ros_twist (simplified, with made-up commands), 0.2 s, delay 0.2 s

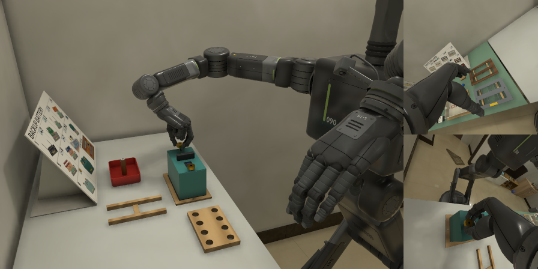R 398 -374 134, 0 0 -100, -80 60 0, 16, tips 15 30 124, 23 61 125, 6 61 125, -10 43 55, -22 42 51. L 418 282 340, 0 0 -100, -100 0 0, 96, tips 15 12 123, 21 -106 124, 4 -106 125, -13 -107 122, -28 -104 102. Base. Camera 751 561 627, -38 -82 -42, -91 42 0

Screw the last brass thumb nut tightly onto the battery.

right_twist: {linear: {x: 0.003, y: 0.003, z: -0.016}, angular: {x: 0.00, y: 0.00, z: 0.00}}
right_gripper: {position: 0.002}
right_thumb: {thumb_x: 0.000, thumb_y: 0.000, thumb_z: 0.000}
right_index: {index_x: 0.000, index_y: 0.000, index_z: 0.000}
right_middle: {middle_x: 0.000, middle_y: 0.000, middle_z: 0.000}
right_ring: {ring_x: 0.000, ring_y: 0.000, ring_z: 0.000}
right_little: {little_x: 0.000, little_y: 0.000, little_z: 0.000}
left_twist: {linear: {x: 0.000, y: 0.000, z: 0.000}, angular: {x: 0.00, y: 0.00, z: 0.00}}
left_gripper: {position: 0.096}
left_thumb: {thumb_x: 0.000, thumb_y: 0.000, thumb_z: 0.000}
left_index: {index_x: 0.000, index_y: 0.000, index_z: 0.000}
left_middle: {middle_x: 0.000, middle_y: 0.000, middle_z: 0.000}
left_ring: {ring_x: 0.000, ring_y: 0.000, ring_z: 0.000}
left_little: {little_x: 0.000, little_y: 0.000, little_z: 0.000}
cmd_vel: {linear: {x: 0.000, y: 0.000}, angular: {z: 0.00}}
